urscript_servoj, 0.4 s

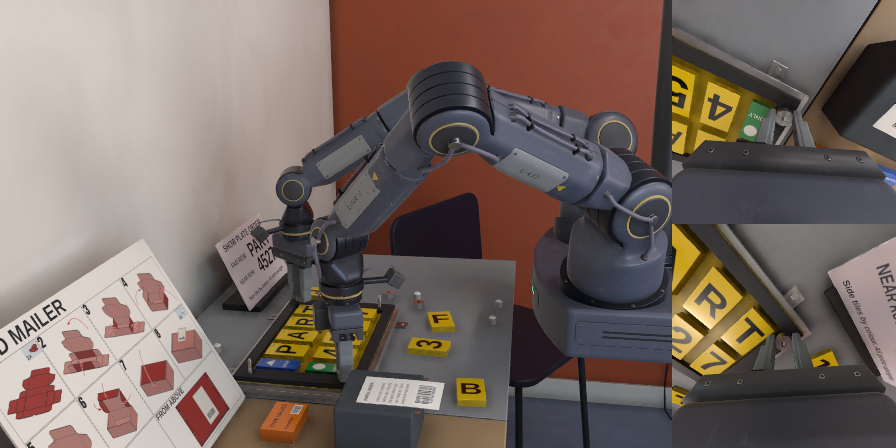R joints -22 79 -27 50 8 59 135, 630 -56 842, 0 0 -100, 82 -57 0, 23. L joints 30 51 28 101 -63 48 -119, 469 253 843, 0 0 -100, -37 93 0, 23. Torso joints 575. Base. Camera 202 1341 1413, 23 -93 -28, -97 -23 -4
servoj([-0.3882, 1.3771, -0.4657, 0.8701, 0.1382, 1.0215, 2.3628]) # right
rq_move(202) # right
servoj([0.5234, 0.8978, 0.4916, 1.7591, -1.1043, 0.8302, -2.0782]) # left
rq_move(201) # left
set_torso([0.575])
set_base([0.000, 0.000, 0.0000])

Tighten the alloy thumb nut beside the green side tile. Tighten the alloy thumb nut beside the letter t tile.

servoj([-0.3437, 1.3564, -0.3434, 0.8699, -0.0092, 1.0217, 1.7477]) # right
rq_move(167) # right
servoj([0.4419, 0.8677, 0.3794, 1.7607, -1.0178, 0.7701, -1.4368]) # left
rq_move(166) # left
set_base([0.000, 0.000, 0.0002])
